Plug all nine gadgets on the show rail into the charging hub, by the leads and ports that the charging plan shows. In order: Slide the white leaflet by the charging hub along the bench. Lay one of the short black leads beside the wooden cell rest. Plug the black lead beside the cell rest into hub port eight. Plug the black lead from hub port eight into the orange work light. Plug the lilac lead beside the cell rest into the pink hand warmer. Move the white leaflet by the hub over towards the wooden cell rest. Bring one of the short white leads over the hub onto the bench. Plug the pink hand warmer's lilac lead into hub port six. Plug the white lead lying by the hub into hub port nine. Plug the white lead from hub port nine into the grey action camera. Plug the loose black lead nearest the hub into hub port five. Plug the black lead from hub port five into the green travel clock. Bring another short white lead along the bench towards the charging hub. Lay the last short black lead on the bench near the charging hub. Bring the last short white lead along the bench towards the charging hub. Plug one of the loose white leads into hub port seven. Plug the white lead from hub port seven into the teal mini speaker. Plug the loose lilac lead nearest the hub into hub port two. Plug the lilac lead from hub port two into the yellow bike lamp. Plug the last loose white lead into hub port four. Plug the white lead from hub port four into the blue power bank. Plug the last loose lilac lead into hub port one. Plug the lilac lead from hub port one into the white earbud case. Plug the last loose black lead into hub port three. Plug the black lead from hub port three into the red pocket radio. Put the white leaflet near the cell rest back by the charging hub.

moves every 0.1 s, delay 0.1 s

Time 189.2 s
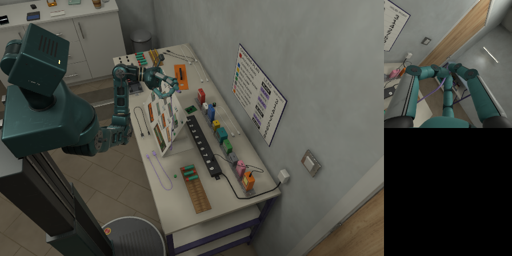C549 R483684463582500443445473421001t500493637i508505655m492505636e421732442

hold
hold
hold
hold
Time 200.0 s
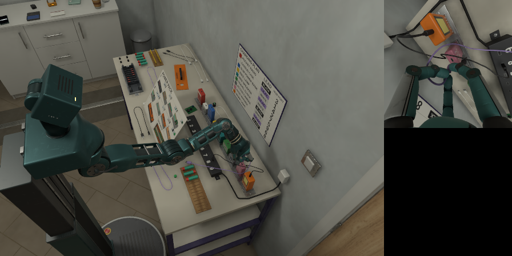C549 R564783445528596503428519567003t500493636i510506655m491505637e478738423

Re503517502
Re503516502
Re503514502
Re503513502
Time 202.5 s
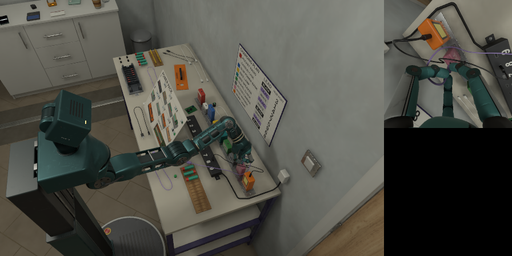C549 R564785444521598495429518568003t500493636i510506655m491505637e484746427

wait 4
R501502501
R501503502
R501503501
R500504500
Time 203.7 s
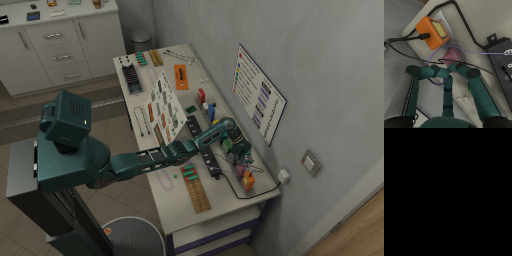C549 R565787444521598495429518568003t500493636i511506655m491505637e484746427

R500511500
R499514500499500501500
R499515500i497498500
R500515499i495497499
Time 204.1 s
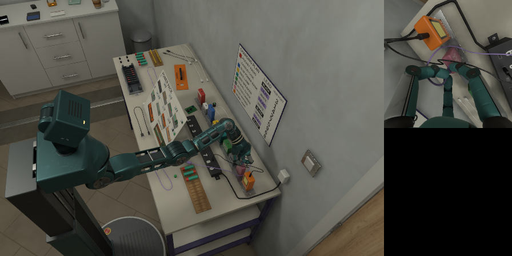C549 R565788445522597495429519568003t500493635i511506655m491505636e484746427

R500515499i494496499
Ri493496498
Ri492495497
Ri491495495
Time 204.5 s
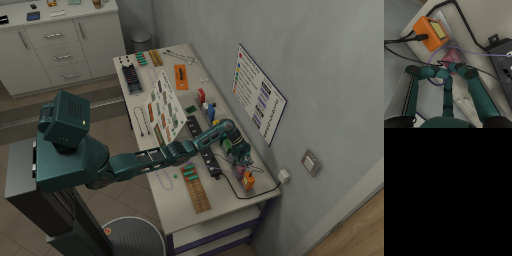C549 R565789444522597495429519568002t500493635i510506656m491505636e484746427

hold
hold
hold
R500507501
R500503501
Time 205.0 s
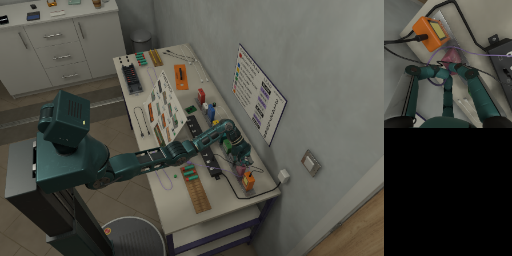C549 R565790444522598495429519568002t500493635i509505656m491505635e484746427

R501500501
R500498501
R500497500
R500497500i499500498
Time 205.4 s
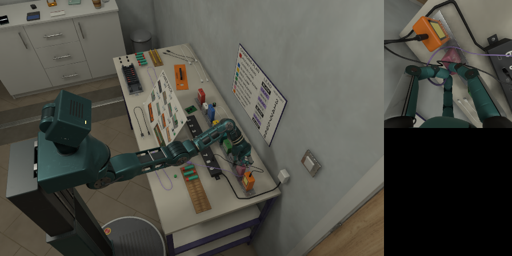C549 R565789444520598495429518568002t500493635i509505656m491505636e484746427

hold
Ri498499497
Ri497498498
Ri496497498
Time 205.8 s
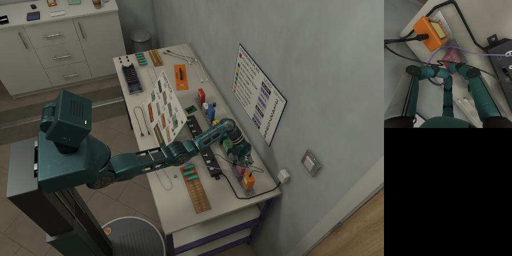C549 R565789444520598495429518568002t500493636i510506655m491505636e484746427

Rt500495499i500500491m499500498
Rt500486501i508505476m492505500
R500500500t500484502i511506476m491505500
Rt500489501i511506488
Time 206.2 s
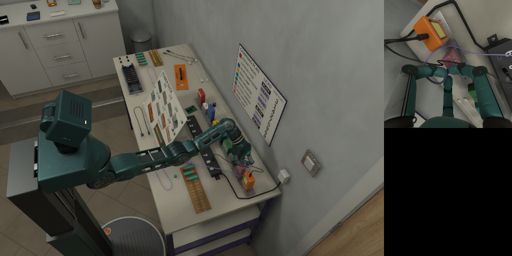C549 R565788444521598495429519568011t500485636i511506639m488507636e484746427

Rt500499500i503502501m498501500
R499500500t500504499i498499505m501499500
R499498500i496498504
R498493501
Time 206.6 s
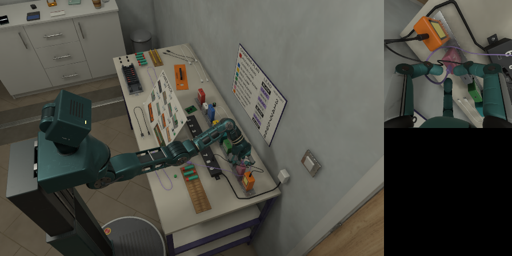C549 R565789444521598495429519568021t500481636i517510635m484509636e484746427

R497487501
R496480501
R494474501
R493468501
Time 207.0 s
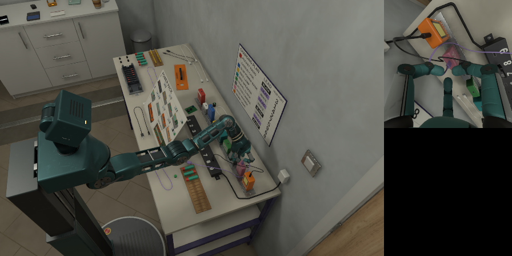C549 R564782445521598495429519568018t500483636i515509636m485509636e484746427

R493468501
R496479501
R498492501
hold
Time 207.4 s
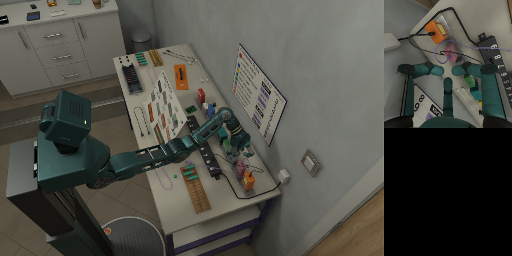C549 R561772445521598495429519568018t500483636i515509636m485509636e484743429

hold
hold
R500497500
R500492500e500492500
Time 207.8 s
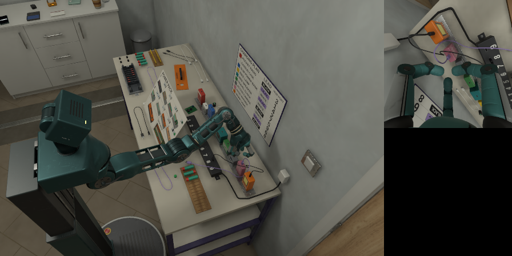C549 R561772445520598495429519568018t500483636i515509636m485509636e484743429

R500486500e500486500
R500482499e500481499
R500478499e500478500
R500473500e501474500
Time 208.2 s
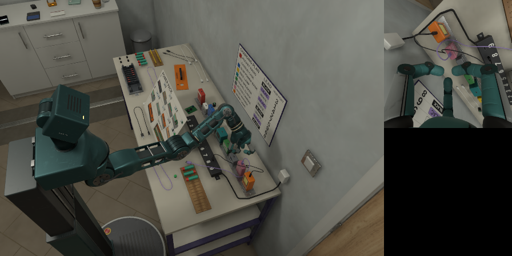C549 R561765445520598495429518568018t500483636i515509636m485509636e484738429

R500472500e501474501
R500475500e501476500
R500478500e500478500
R500478500e500478500
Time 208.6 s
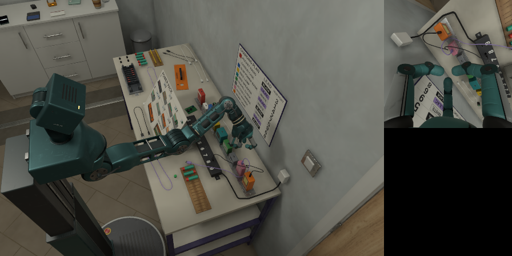C549 R561754445520598495429518568018t500483636i515509636m485509636e484727429

R500478500e500478500
R500477500e500477500
R500477500e500477500
R500477500e500477500
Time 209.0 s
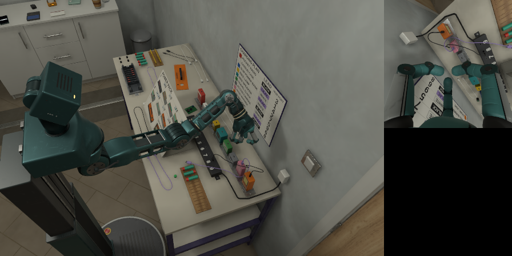C549 R561745445521598495429519568018t500483636i515509636m485509636e484718429

R500478500e500478500
R500478500e500478500
R500478500e500478500
R500478500e500478500
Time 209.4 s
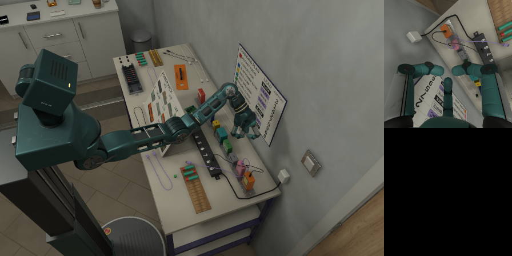C549 R561736445521598495429519568018t500483636i515509636m485509636e484709429

R500479500e500479500
R500480500e500480500
R500480500e500480500
R500480500e500480500
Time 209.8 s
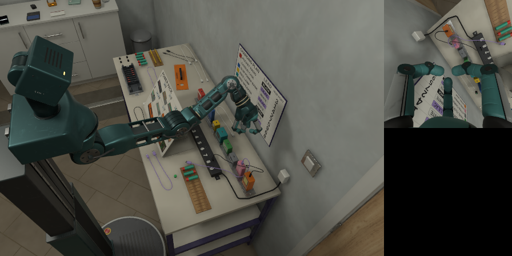C549 R561727445521598495429519568018t500483636i515509636m485509636e484700429

R500481500e500481500
R500485500e499484499
R500491500e499488499
hold
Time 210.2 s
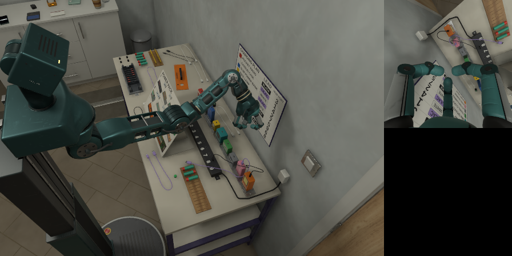C549 R561720445521598495429519568018t500483636i515509636m485509636e484692429

hold
hold
hold
hold
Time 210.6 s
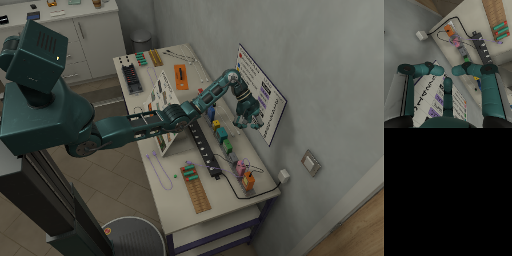C549 R561720445521598495429518568018t500483636i515509636m485509636e484691429

R503500489500501499500t500496500i504502500m497502500
R506501477499503498500
R510503462498504496500
R512502453498505495500
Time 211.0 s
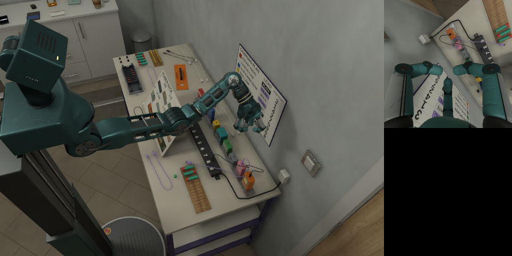C549 R563720439522597493431521570025t500479636i518510636m482510636e485693426

R512503446498505494500
R511502446498505494500
R508503446498505494500
R506502447498505493500
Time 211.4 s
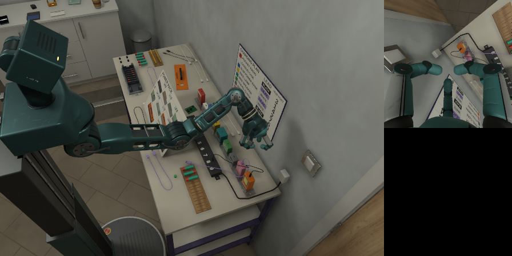C549 R568721417530595489438528574026t500479636i519511636m482511636e486701416

R505502447497505493500
R504501446497505493500
R503501446497504493500
R501501446497504493500
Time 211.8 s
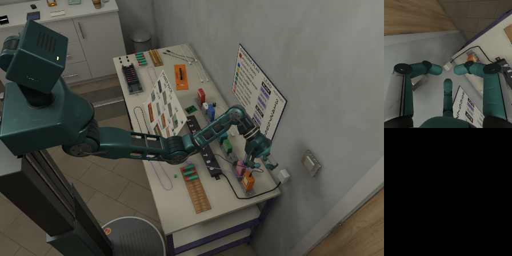C549 R570722395538591484447536577026t500479636i519511636m482511636e485710406

R499500446497505493500
R498500446498505492500
R496500446497504492500
R495499446497504492500
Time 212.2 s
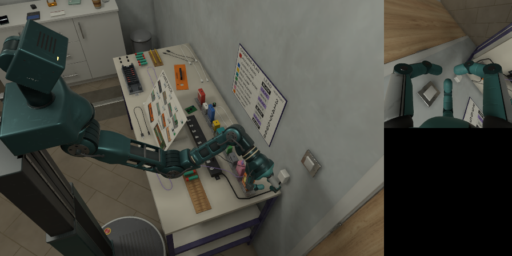C549 R570722372546586478456544578026t500479636i519511636m482511636e482717395

R494499446497504492500
R492499447497504492500
R490499447497504492500
R489497447497504491500
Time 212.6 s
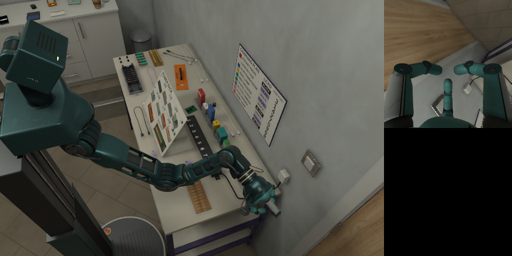C549 R567721349554579472466552578026t500479636i519511636m482511636e477723384

R488497447497504491500
R487498449496504492500
R488497455497503493500
R488498462498503494500
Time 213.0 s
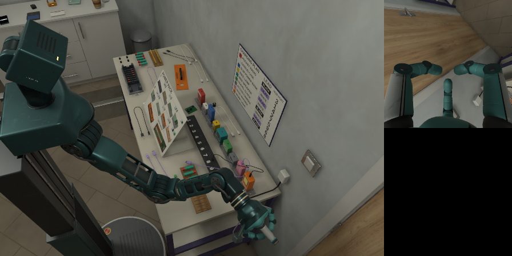C549 R562720327561571465476559577026t500479636i519511636m482511636e471728374

R490498471498502495500
R493499480498501496500
R497498489
R499499496
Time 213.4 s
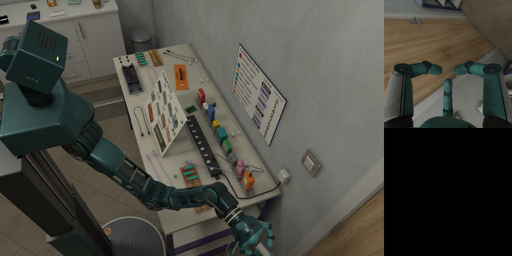C549 R559719316565566462482562577026t500479636i519511636m482511636e467730369

hold
R500500501500501500500
R500500501
hold
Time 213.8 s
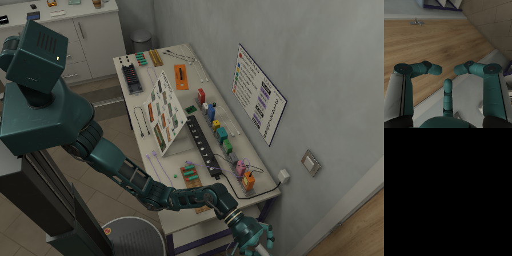C549 R559719316565566462483562577026t500479636i519511636m482511636e467730369

hold
B500500503
B499500509
B498500518
B497500525
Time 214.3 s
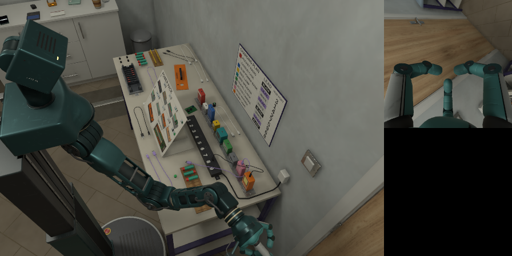C549 R559719317565566462482562577026t500479636i519511636m482511636e467730369

B497500532
R500500502 B496500538
B495500545
B494500550
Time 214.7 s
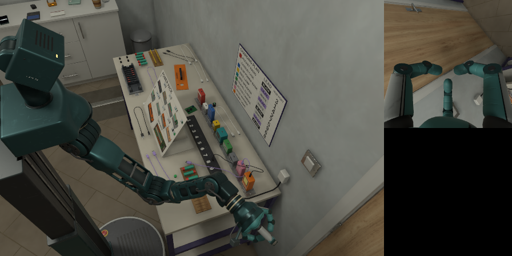C549 R563719331568566468475562575026t500479636i519511636m482511636e466730375

B494500556
R499499500500499500500 B493500561
B493500566
R500500501 B492500572
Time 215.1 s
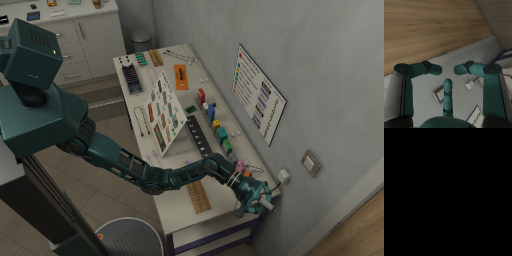C549 R566719358573566480464562570026t500479636i519511636m482511636e464730385

R500500501 B492499576
B491499579
B491499582
B490499584
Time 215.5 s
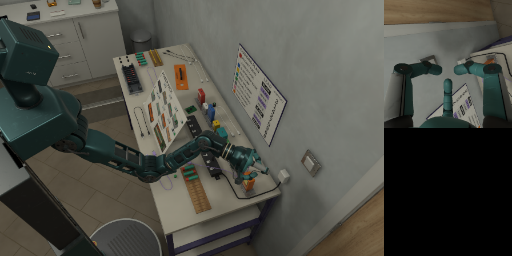C549 R564719394575566496449562560026t500479636i519511636m482511636e458730399

B490499587
R499500500 B490499588
B490499589
B490499588
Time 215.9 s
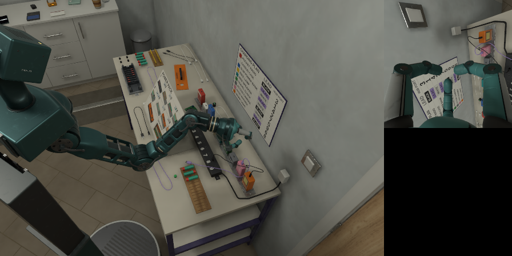C549 R551719433574566515436562546026t500479636i519511636m482511636e448730412

B491499588
B491499587
B491499585
B490499583
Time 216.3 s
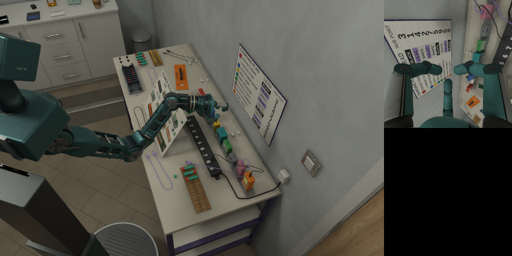C549 R529719469568566533427562528026t500479636i519511636m482511636e434730422

B491499580
B491499577
B492499573
R501500500 B493499569
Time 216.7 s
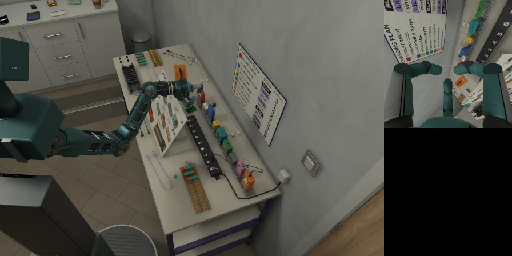C549 R501719496558566548422562510026t500479636i519511636m482511636e420730429

B493499563
B493499559
B494499553
B495499547
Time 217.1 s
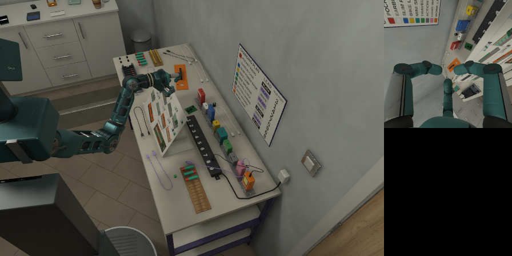C549 R475719513548566558422562495026t500479636i519511636m482511636e408730431

B496499540
R501500500 B497500534
B497500528
B498500521
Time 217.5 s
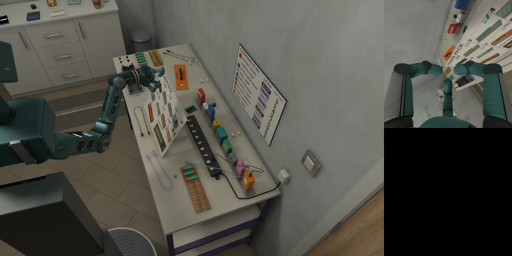C549 R456719521541566563423562486026t500479636i519511636m482511636e399730432

B499500513
R501500499500501500500 B500500506
B502500502
R501500500500500500500 B509500500
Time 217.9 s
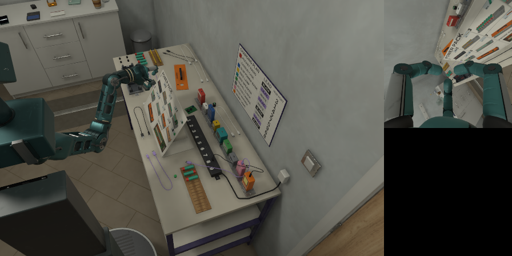C549 R450719523538566565423562483026t500479636i519511636m482511636e397730431

R500500501 B518500500
B526500501
B534500502
B541500502
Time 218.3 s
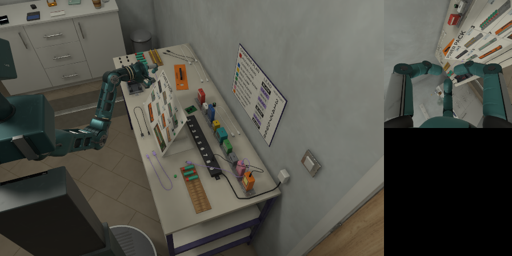C549 R449719528538565565423562483026t500479636i519511636m482511636e395730437

B548500501
B554500501
B560500500
B564500500
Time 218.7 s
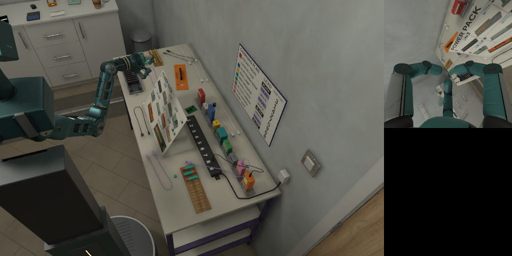C549 R442719547538566565423562483026t500479636i519511636m482511636e388730456

B568500500
B571500500
B573500499
B575500499
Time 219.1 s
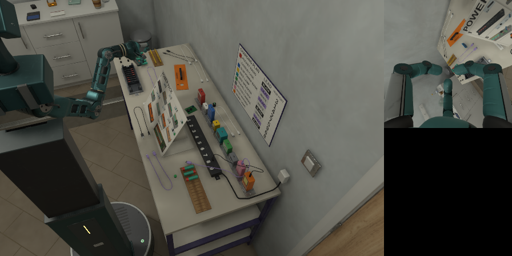C549 R433719574538566565423562483026t500479636i519511636m482511636e380730482

B575500499
B574500499
B572500499
B570500500
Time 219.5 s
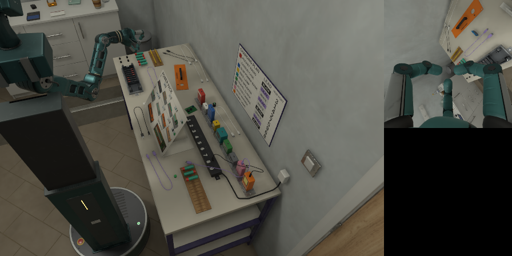C549 R423719603539566565423562483026t500479636i519511636m482511636e370730512

B567500500
B563500499
B557500499
B551500499
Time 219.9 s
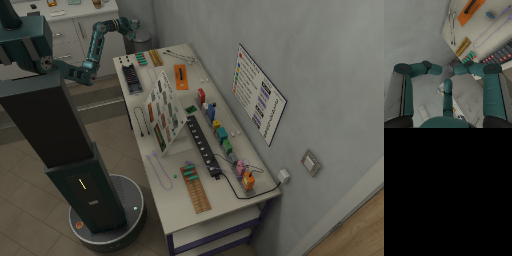C549 R414719630539566565423562483026t500479636i519511636m482511636e361730538

B545500500
B538500500
B531500500
B523500500
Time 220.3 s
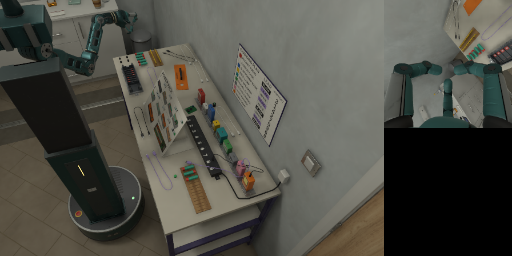C549 R408719648539566565423562483026t500479636i519511636m482511636e355730557

B515500500
hold
hold
hold
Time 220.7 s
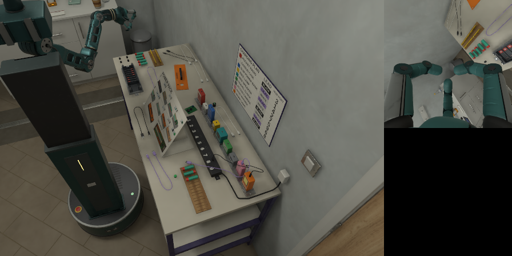C549 R406719655539566565423562483026t500479636i519511636m482511636e352730563

hold
hold
hold
hold
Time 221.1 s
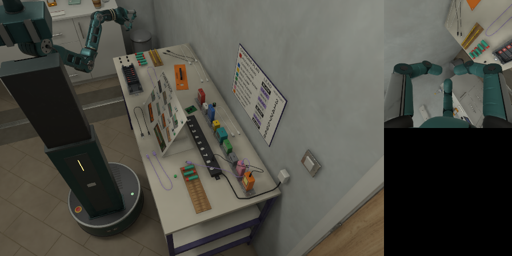C549 R406719654539566565423562483026t500479636i519511636m482511636e353730563

hold
hold
hold
B500500497
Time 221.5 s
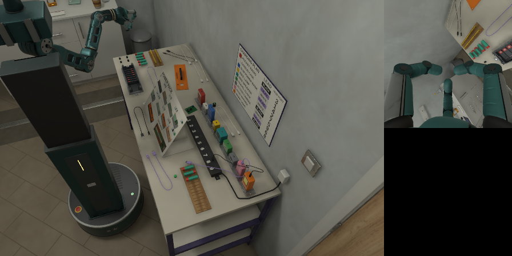C549 R406719654539566565423562483026t500479636i519511636m482511636e353730563

B501500491
B502500483
B502500476
R501500500 B502500469
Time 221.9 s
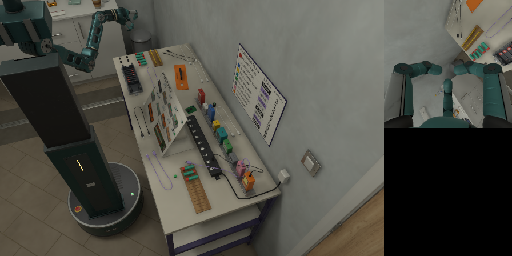C549 R410719653540566564423562485026t500479636i519511636m482511636e354730563

R502500499 B503500461
B504500454
B505500449
B505500444
